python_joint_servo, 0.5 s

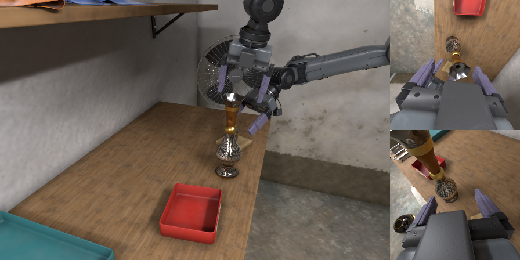R joints -8 2 16 83 -56 -27 -12, 449 -169 140, 54 58 -61, 73 -68 0, 94. L joints 69 6 -91 83 -74 -26 -115, 452 -60 283, 14 -12 -98, 98 -10 15, 94. Torso joints 740. Base. Camera 420 575 488, 21 -87 -45, -97 -24 1
right.servo_j([-0.137, 0.030, 0.272, 1.443, -0.980, -0.469, -0.215])
right.gripper.move(0.094)
left.servo_j([1.205, 0.106, -1.589, 1.441, -1.297, -0.453, -2.001])
left.gripper.move(0.094)
torso.move(0.740)
base.move(0.000, 0.000, 0.000)

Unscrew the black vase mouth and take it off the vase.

right.servo_j([-0.194, 0.018, 0.268, 1.472, -1.013, -0.416, -0.244])
left.servo_j([1.377, -0.170, -1.792, 1.044, -1.310, -0.067, -2.353])
